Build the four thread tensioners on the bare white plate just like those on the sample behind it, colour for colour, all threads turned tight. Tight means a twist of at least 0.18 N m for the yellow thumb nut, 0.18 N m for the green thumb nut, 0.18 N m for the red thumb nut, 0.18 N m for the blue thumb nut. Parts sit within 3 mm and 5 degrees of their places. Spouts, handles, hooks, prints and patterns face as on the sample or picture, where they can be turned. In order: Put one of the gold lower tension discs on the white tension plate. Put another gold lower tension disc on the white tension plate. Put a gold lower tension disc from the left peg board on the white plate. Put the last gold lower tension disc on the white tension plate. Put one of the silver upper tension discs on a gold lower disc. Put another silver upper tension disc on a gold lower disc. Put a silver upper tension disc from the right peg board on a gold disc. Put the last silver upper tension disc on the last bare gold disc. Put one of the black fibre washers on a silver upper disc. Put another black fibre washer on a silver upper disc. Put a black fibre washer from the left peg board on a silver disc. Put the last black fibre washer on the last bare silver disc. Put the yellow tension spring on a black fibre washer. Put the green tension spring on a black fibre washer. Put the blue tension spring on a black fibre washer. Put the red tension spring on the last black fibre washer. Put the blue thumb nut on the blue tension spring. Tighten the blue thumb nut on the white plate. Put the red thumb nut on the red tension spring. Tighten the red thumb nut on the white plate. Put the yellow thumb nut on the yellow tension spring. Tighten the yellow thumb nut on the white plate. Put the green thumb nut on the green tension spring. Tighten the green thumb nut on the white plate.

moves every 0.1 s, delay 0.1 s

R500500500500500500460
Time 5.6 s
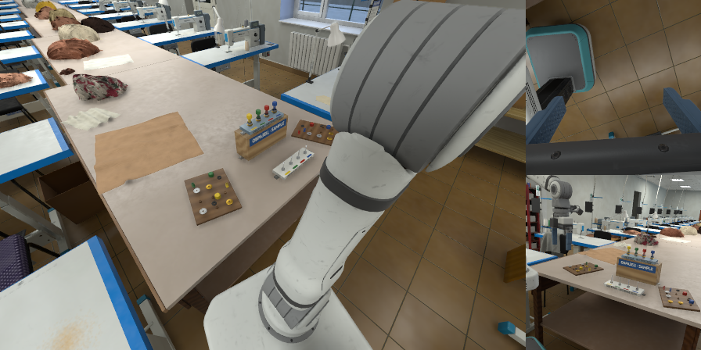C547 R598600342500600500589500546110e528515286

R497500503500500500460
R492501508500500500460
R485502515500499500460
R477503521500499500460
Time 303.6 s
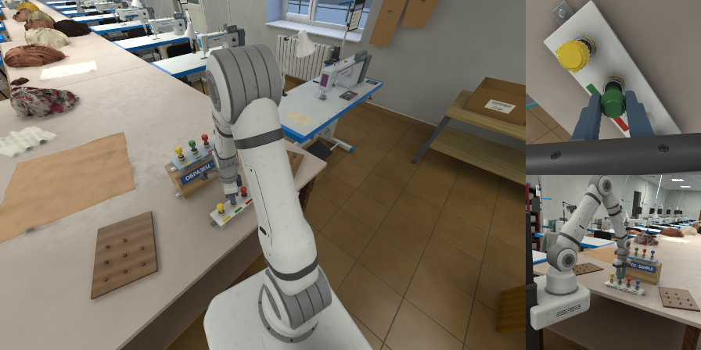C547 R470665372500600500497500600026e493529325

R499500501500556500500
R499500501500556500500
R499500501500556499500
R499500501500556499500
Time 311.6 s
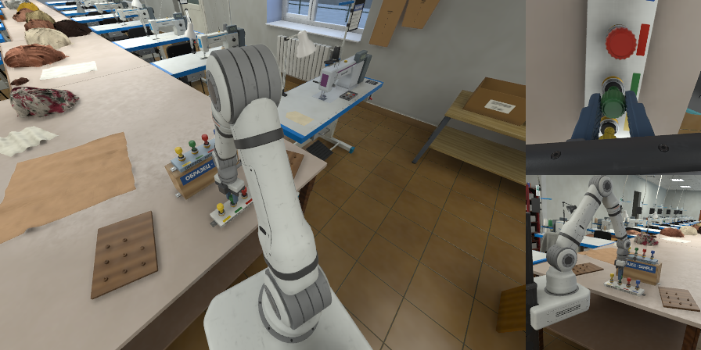C547 R469666372499600500569500428026e493530326

R501500501500556499500
R501500501500556499500
R501500501500556499500
R501500501500556499500
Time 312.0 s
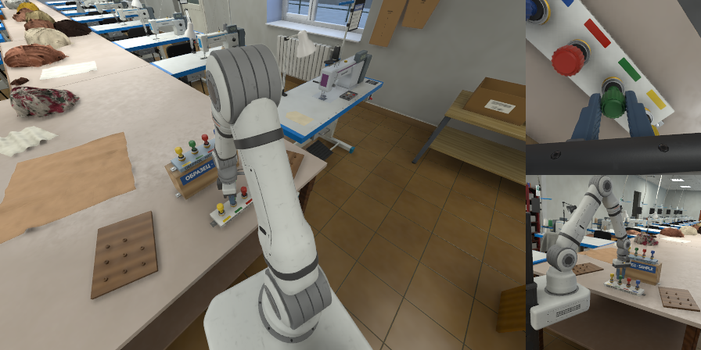C547 R469666372499600500492500400026e493530326

R501500500500555499500
R501500500500551499510
R501500500500532500504
hold
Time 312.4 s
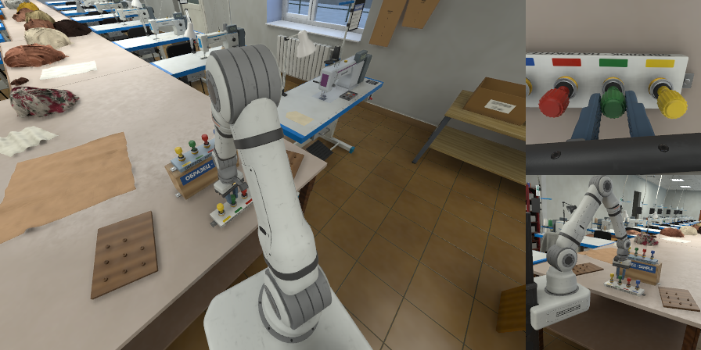C547 R469666372500600500425500433027e493530326

hold
R500500500500500499500
hold
hold
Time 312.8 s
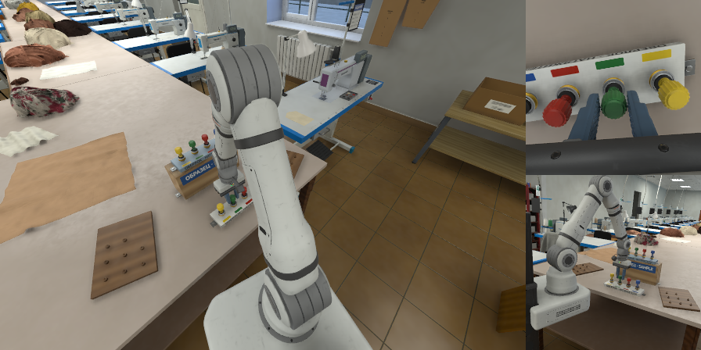C547 R470666372500600500423500437030e493530326

R500500500500475500500
R500500500500451500500
R500499500500442500500
R500499500499441500500
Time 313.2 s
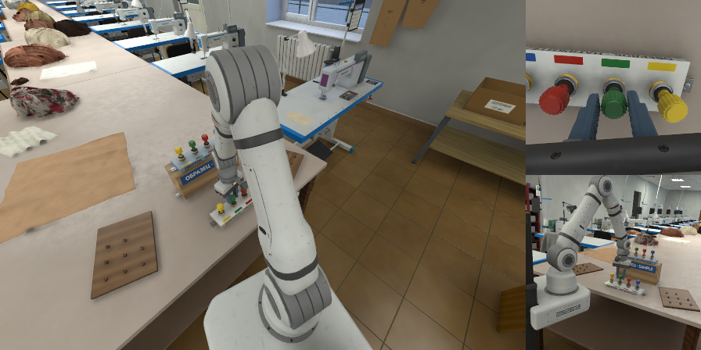C547 R470666372500600500459500409030e493530326

R500500500499441500500
R500500500500441501500
R500500499500441501500
R500500499500441500500
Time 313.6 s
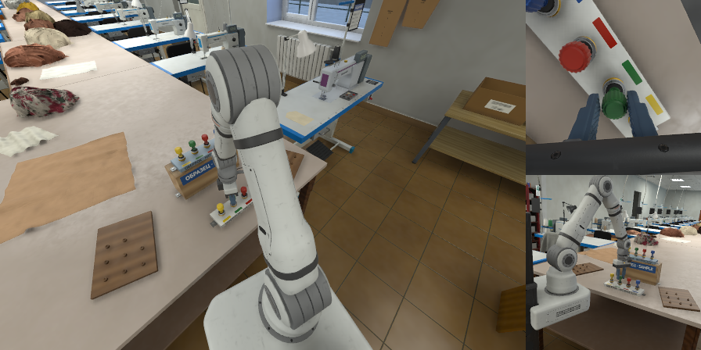C547 R470666372500600500545500411030e493530326

R500500500500441500500
R500500500500442500500
R500499500500442500500
R500499500500441500500
